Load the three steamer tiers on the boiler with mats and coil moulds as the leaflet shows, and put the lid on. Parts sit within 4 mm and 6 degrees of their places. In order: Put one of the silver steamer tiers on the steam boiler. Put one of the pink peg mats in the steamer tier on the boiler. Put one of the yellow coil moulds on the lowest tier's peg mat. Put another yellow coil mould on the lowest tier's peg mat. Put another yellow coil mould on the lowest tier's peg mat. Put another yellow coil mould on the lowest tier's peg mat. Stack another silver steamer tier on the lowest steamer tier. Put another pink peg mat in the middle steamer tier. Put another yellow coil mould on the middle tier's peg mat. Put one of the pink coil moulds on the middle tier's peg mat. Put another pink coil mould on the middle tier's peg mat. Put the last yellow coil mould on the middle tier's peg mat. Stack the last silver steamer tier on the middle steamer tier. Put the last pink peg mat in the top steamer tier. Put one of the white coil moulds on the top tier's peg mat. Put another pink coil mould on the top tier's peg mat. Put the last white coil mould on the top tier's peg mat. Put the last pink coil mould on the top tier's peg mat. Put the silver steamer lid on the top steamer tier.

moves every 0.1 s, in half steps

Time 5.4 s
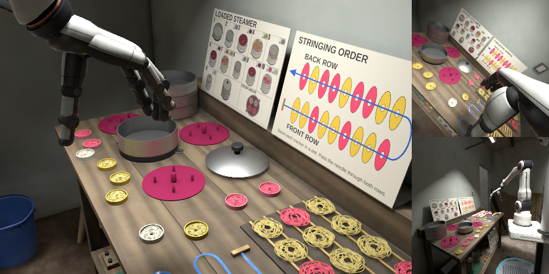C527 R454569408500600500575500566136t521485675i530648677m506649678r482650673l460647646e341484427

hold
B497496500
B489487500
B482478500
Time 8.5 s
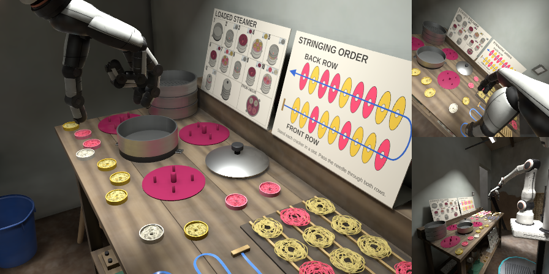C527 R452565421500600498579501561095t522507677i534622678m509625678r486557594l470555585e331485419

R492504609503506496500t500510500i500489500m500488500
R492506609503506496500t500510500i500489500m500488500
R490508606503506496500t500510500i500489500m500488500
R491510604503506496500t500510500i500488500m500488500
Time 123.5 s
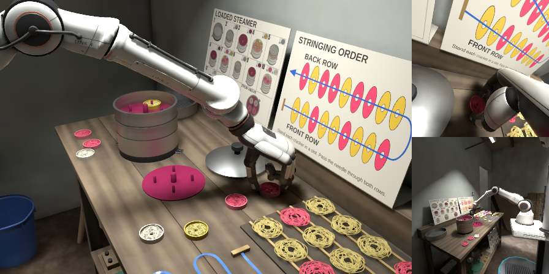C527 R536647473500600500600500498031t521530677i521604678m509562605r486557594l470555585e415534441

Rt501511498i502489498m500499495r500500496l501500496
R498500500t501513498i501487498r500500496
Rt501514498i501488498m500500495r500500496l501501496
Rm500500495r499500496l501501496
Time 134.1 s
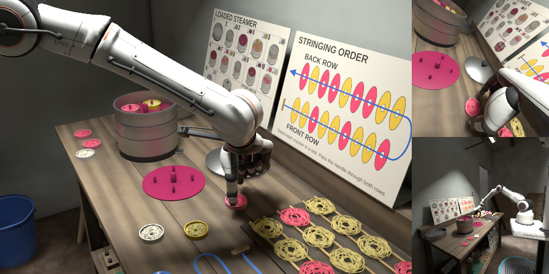C527 R512639460500600500528500596043t521522677i521611678m509562605r486557594l469556584e416528421

R495498503
hold
hold
hold
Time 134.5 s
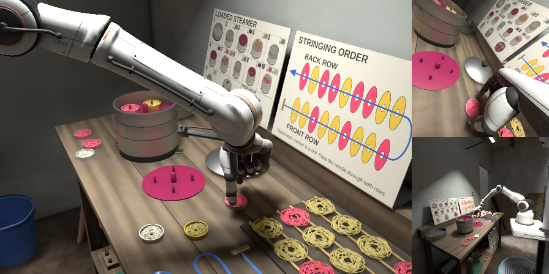C527 R512639460500600500528500596043t521522677i521611678m509562605r486557594l469556584e416528421

R498510500
R498522498
R498528498
R500524500
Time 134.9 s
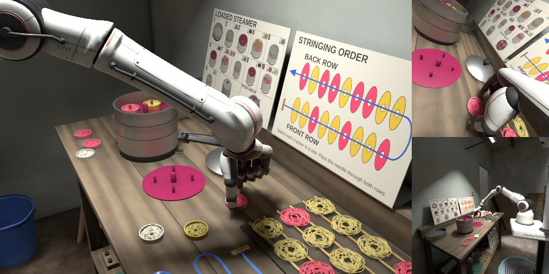C527 R512643460500600500528500596043t521522677i521611678m509562605r486557594l469556584e417530421

R498520500
R498514500
R498506500
hold
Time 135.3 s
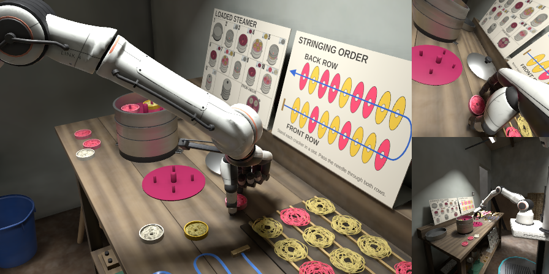C527 R512647460500600500528500596043t521522677i521611678m509562605r486557594l469556584e418532421

hold
Rt500504500i500497500
Rt500510500i500492500
Rt500514500i500488500
Rt500502500i500499500
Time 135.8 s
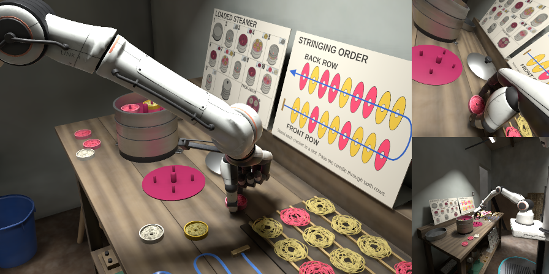C527 R512647460500600500528500596031t521530677i521603678m509562605r486557594l469556584e418532421

Rt500506499i500495499m500500499r500500499l501500499
Rt500510498i501490498m500499495r500500496l501501496
Rt501514497i501487498
Rm500500495r500500496l501501496
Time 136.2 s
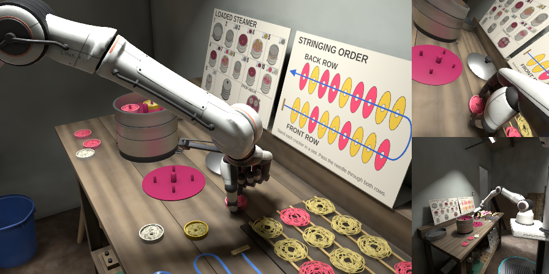C527 R512647460500600500528500596029t521531676i521601678m509561600r486557590l470557581e418532421

Rt501514498i501489498m500500495r500500496l501501497
Rt501513498r500500496l501501497
Rm500500496r499501496l500501497
R496498501m500500496r499501496l500500497
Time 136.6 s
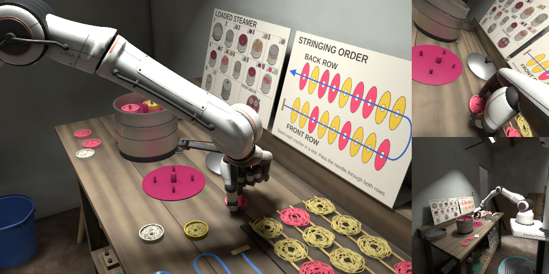C527 R512647460500600500528500596029t521531676i521601678m509561595r486558585l470558577e418532421

R496484501m500500496r500501496l500501497
R495464503m500501496r500501496l500501497
R489438514
R478424528m500502498r499502498l500501498
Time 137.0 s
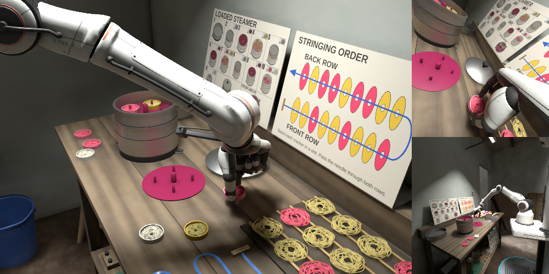C527 R511640461500600500528500596029t521531676i521601678m509562590r486559581l469559573e416528422

R466420546
R457428559
R451436568
R447440571
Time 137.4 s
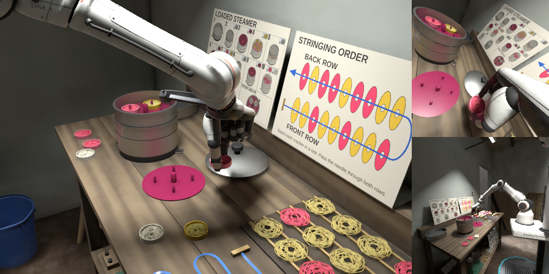C527 R502623475501600500528500596030t521531676i521601678m509564589r486560580l469560572e406515426

R446446573
R444450574
R444456574
R444458576
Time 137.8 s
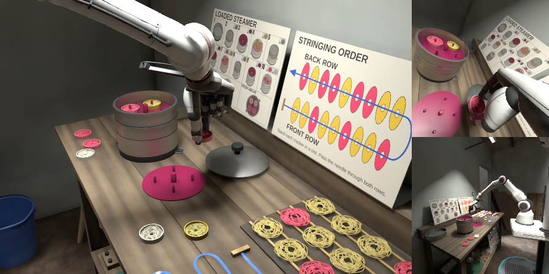C527 R490613491501600500528500596030t521531676i521601678m509564589r486560580l469560572e396506432

R443460578
R443462578
R443466580
R440470582
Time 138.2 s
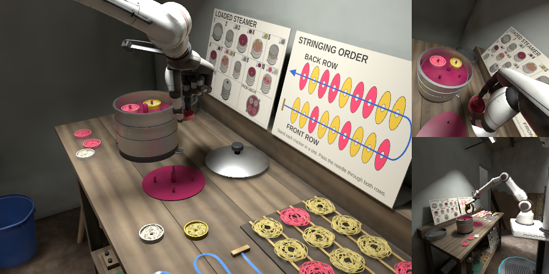C527 R477605509500600500528500596030t521531676i521601678m509564589r486560580l469560572e387501437

R441474580
R441478580
R443486578
R446494573
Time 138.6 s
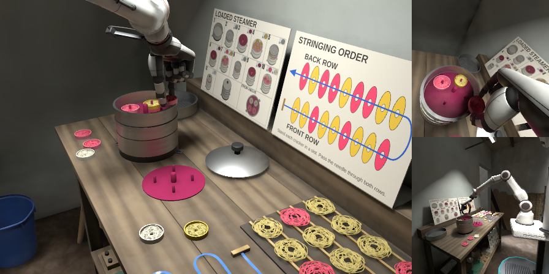C527 R465602526500600499528500596030t521531676i521601678m509564589r486560580l469560572e380498441

R458508555
R472520535
R486530518
R495530505
